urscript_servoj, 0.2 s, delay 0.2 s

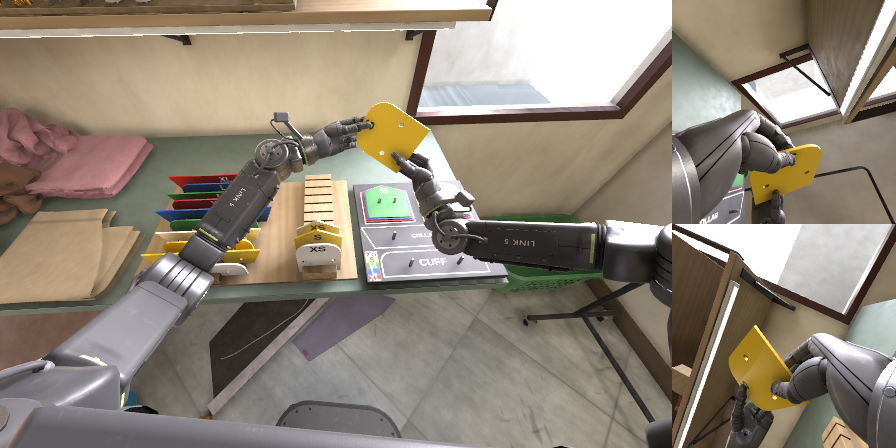R joints 80 44 -115 101 -66 -56 -111, 597 -89 247, 35 86 37, 93 -37 -1, 2, tips 13 30 105, 18 46 106, 4 43 106, -11 43 102, -23 44 92. L joints 44 17 -34 78 -68 35 -134, 626 -18 292, -14 -93 35, -93 24 27, 0, tips 13 -35 105, 19 -45 105, 6 -45 105, -8 -36 47, -18 -35 42. Torso joints 719. Base. Head 4 51. Camera 130 5 583, 63 5 -78, 8 -100 0
servoj([1.4010, 0.7756, -2.0141, 1.7617, -1.1483, -0.9827, -1.9335]) # right
rq_move(249) # right
set_thumb([0.013, 0.030, 0.105]) # right
set_index([0.018, 0.046, 0.106]) # right
set_middle([0.004, 0.043, 0.106]) # right
set_ring([-0.011, 0.043, 0.102]) # right
set_little([-0.023, 0.044, 0.092]) # right
servoj([0.7669, 0.3003, -0.5874, 1.3606, -1.1818, 0.6121, -2.3329]) # left
rq_move(255) # left
set_thumb([0.013, -0.035, 0.105]) # left
set_index([0.019, -0.045, 0.105]) # left
set_middle([0.006, -0.045, 0.105]) # left
set_ring([-0.008, -0.036, 0.047]) # left
set_little([-0.018, -0.035, 0.042]) # left
set_torso([0.719])
set_base([0.000, 0.000, 0.0000])
set_head([0.0760, 0.8899])

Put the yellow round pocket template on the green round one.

servoj([1.3994, 0.7783, -2.0149, 1.7586, -1.1546, -0.9820, -1.9271]) # right
rq_move(255) # right
set_thumb([0.018, 0.066, 0.083]) # right
set_index([0.017, 0.027, 0.095]) # right
set_middle([0.005, 0.032, 0.100]) # right
set_ring([-0.011, 0.040, 0.102]) # right
set_little([-0.023, 0.041, 0.092]) # right
servoj([0.7660, 0.2921, -0.5878, 1.3527, -1.1816, 0.6115, -2.3405]) # left
set_thumb([0.013, -0.034, 0.105]) # left
set_index([0.019, -0.047, 0.105]) # left
set_middle([0.006, -0.046, 0.105]) # left
set_ring([-0.009, -0.036, 0.047]) # left
set_base([0.000, 0.000, -0.0003])
set_head([0.0780, 0.8902])
